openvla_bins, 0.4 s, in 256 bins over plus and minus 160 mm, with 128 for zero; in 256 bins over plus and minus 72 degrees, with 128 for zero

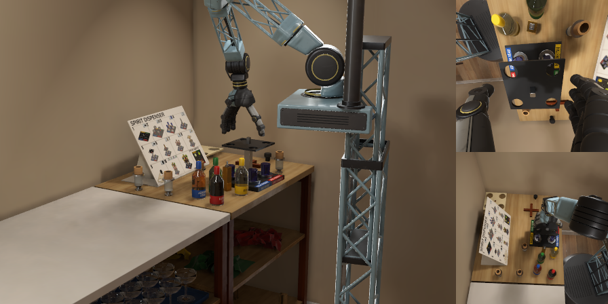R 67 -95 2829, 10 95 30, -77 -12 62, 152, tips 0 -88 176, 30 83 178, 0 87 178, -30 83 178. Base. Camera 827, 1 -97 -24

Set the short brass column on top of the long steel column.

93 148 84 137 139 123 226 128 130 128 128 117 128 128 118 128 128 117 128 128 128 128
